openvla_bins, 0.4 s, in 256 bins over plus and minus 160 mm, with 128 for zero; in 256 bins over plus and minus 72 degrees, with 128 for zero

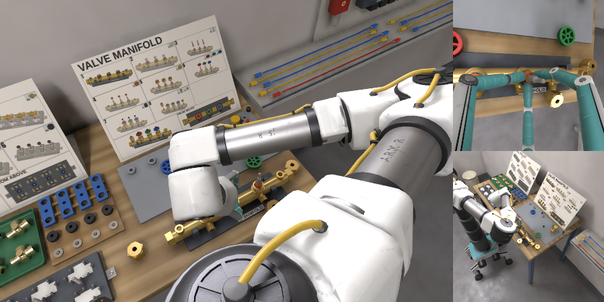R 13 114 769, 21 15 97, 97 -15 -19, 10, tips 0 -12 198, 12 7 199, -9 4 198. Base. Camera 769, -3 -59 -81

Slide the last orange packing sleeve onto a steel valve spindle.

128 128 128 128 129 130 21 128 120 130 141 137 133 119 132 131 128 128 128
